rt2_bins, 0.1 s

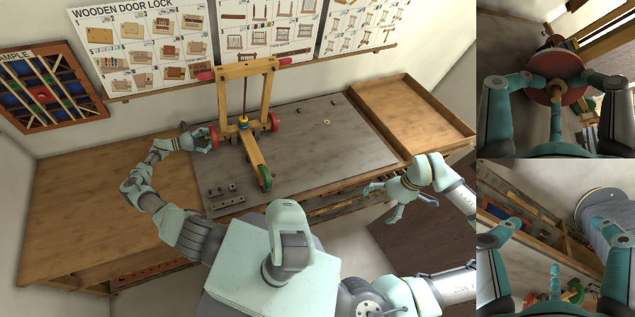R 425 -319 990, 1 0 -100, -71 70 0, 118, tips 0 -67 147, 58 33 147, -58 33 147. L 548 429 885, 63 -78 -1, 1 -1 100, 36, tips 0 29 131, 22 -12 131, -22 -12 131. Base. Camera -96 54 1780, 53 19 -83, 36 -93 2

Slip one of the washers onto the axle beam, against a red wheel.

0 128 128 128 128 128 128 43 128 128 128 128 128 128 128 128 128 126 130 128 128 128 128 183 128 131 130 133 124 131 123 125 131 128 128 128
